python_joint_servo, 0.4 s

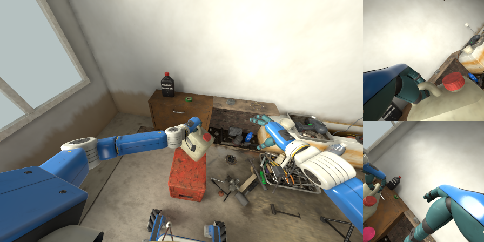R joints -7 57 -2 136 30 -37 30, 516 -241 696, 58 21 -79, 74 27 61, 96, tips 15 -12 123, 21 106 124, 4 106 125. L joints 44 40 -64 103 -9 -43 74, 626 -3 570, 49 -24 -84, -75 37 -55, 0, tips 14 -44 123, 22 -57 125, 4 -56 124. Torso joints 304. Base. Head 9 44. Camera 134 12 1098, 71 11 -70, 15 -99 0
right.servo_j([-0.118, 0.996, -0.029, 2.371, 0.529, -0.638, 0.520])
right.gripper.move(0.096)
right.move_thumb(0.015, -0.012, 0.123)
right.move_index(0.021, 0.106, 0.124)
right.move_middle(0.004, 0.106, 0.125)
left.servo_j([0.775, 0.692, -1.126, 1.791, -0.149, -0.743, 1.295])
left.gripper.move(0.000)
left.move_thumb(0.014, -0.044, 0.123)
left.move_index(0.022, -0.057, 0.125)
left.move_middle(0.004, -0.056, 0.124)
torso.move(0.304)
base.move(0.000, 0.000, 0.000)
head.move(0.155, 0.772)

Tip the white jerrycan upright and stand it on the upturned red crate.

right.servo_j([-0.119, 0.996, -0.028, 2.372, 0.529, -0.637, 0.520])
left.servo_j([0.776, 0.693, -1.125, 1.793, -0.147, -0.745, 1.294])
left.move_thumb(0.015, -0.047, 0.122)
left.move_index(0.021, -0.056, 0.124)
